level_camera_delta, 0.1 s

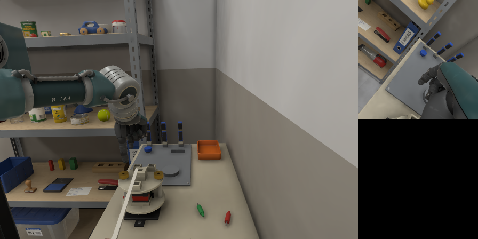R -154 260 557, -2 100 -1, -2 1 100, 49, tips 15 3 124, 15 90 126, 6 44 75, -10 40 66, -21 39 60. Base. Camera 397, -1 30 95, 100 4 0

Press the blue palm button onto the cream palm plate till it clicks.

R502499548500511504485t500513500i500492500m500500500l500500500 B500500500
